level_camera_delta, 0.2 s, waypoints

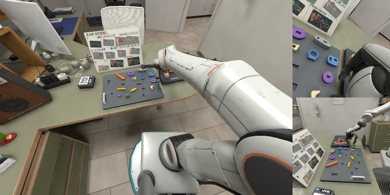R 77 505 509, 1 100 2, -1 -2 100, 24, tips 21 35 177, 21 98 179, 9 62 105, -14 57 93, -30 55 84. Camera 602, 0 83 56, 100 0 0

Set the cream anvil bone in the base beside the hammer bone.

R465513467498476502499t500500500i500500500m500500500r500500500l500500500
